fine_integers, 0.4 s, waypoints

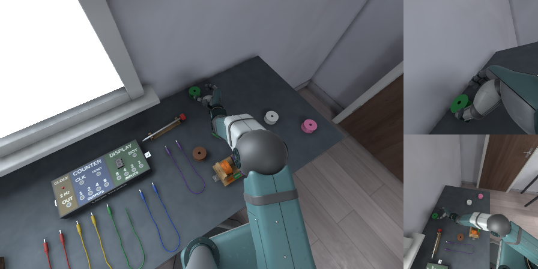R 139 772 53, -47 79 -38, 86 51 0, 68, tips 15 6 124, 21 88 125, 4 88 126. Base. Head 72 63. Camera -40 233 735, 14 43 -89, 95 -32 0
13943,77210,5323,-10064,-17575,-6671,6752,1494,563,12446,2092,8799,12526,365,8832,12565,0,0,0,12502,11009

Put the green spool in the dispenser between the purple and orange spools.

11953,80494,2046,-9721,-17734,-6554,6831,1505,489,12444,2088,8817,12525,360,8850,12567,11,0,-1,12489,11006
